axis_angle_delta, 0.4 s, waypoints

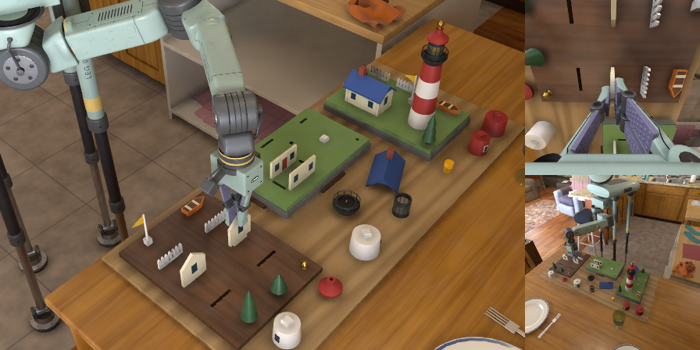R 715 272 92, 0 0 -100, -92 -39 0, 5. Base. Camera 1515 -68 996, -66 32 -68, 44 90 0

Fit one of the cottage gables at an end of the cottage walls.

position: -5.0 8.9 6.7; rotation: 0.00 0.00 1.00 25.5; gripper: 0.0
